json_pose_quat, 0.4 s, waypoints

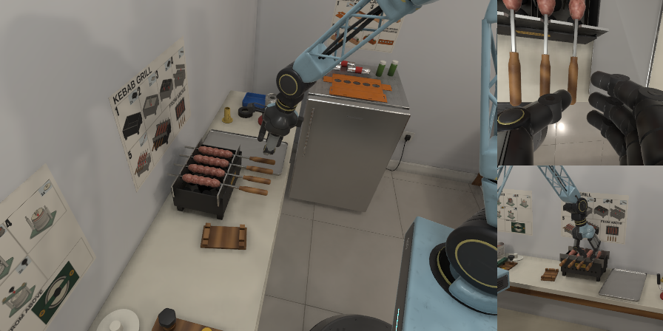R 626 -242 1052, 26 -14 -96, 26 -94 20, 22, tips 0 -24 176, 30 22 178, 0 22 178, -30 21 178. Base. Camera 350 505 1658, 31 -68 -66, -89 -45 4
{"arm": {"position": [0.626, -0.242, 1.052], "rotation": [0.086, 0.979, 0.143, 0.118], "gripper": 0.022, "thumb": [0.000, -0.024, 0.176], "index": [0.030, 0.022, 0.178], "middle": [0.000, 0.022, 0.178], "ring": [-0.030, 0.021, 0.178]}, "base": [0.000, 0.000, 0.000]}

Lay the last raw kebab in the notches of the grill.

{"arm": {"position": [0.622, -0.244, 1.064], "rotation": [0.099, 0.972, 0.141, 0.162], "thumb": [0.000, -0.024, 0.175], "index": [0.030, 0.021, 0.178]}}
